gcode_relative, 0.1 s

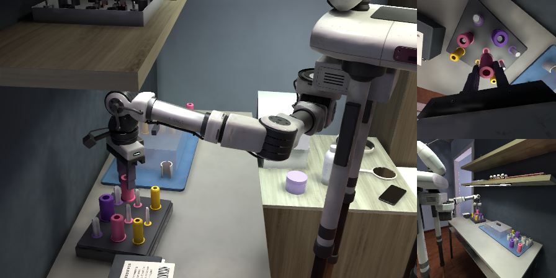R 581 487 951, 1 0 -100, 92 -39 1, 31. Base. Camera -20 1201 1555, 41 -79 -46, -88 -47 3

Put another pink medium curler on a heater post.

G91 G1 X0.4 Y0.3 Z-2.6 A0.3 B0.1 C0.0 S20.9
